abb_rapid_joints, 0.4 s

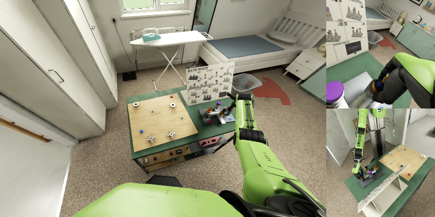R joints 43 24 40 -52 41, 666 -461 88, 10 8 -99, 64 -77 0, 21, tips 14 21 124, 16 68 126, 7 45 69, -10 41 62. Torso joints 786. Base. Camera 124 6 734, 60 5 -80, 9 -100 0
MoveAbsJ [43.4,24.2,40.3,-52.3,40.8], vmax, fine, tool0;
g_MoveTo 20.5;
Set_thumb [13.6,21.1,124.1];
Set_index [16.3,68.2,125.9];
Set_middle [6.6,45.0,68.7];
Set_ring [-9.9,41.3,61.5];
Set_torso [786.5];
Set_base [0.0,0.0,0.0];

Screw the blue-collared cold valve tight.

MoveAbsJ [43.5,24.2,40.2,-52.3,40.8], vmax, fine, tool0;
g_MoveTo 5.6;
Set_thumb [-1.9,32.7,124.4];
Set_index [30.8,57.4,126.1];
Set_middle [6.6,45.0,67.9];
Set_ring [-9.9,41.3,61.6];
